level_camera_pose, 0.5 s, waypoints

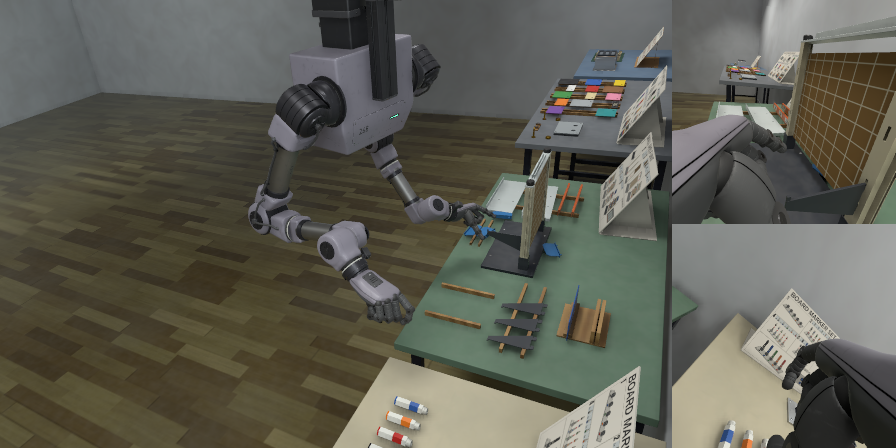R 43 799 931, 10 96 -27, 75 -25 -61, 29, tips 15 16 109, 24 77 109, 5 44 74, -11 40 66, -27 37 60. L 428 950 1583, 68 68 -28, -50 15 -86, 70, tips 15 12 123, 26 -105 125, 5 -43 75, -11 -40 66, -27 -38 59. Base. Camera 1095, -5 49 87, 99 10 0
R511700483510596473575475439029t500500500i500500500m500500500r500500500l500500500 L607738646568568472450515414070t500500500i500500500m500500500r500500500l500500500 B500500500

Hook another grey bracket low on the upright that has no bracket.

Ri500500501 L606735647581550469461507408038t500477490i498522492l500499500
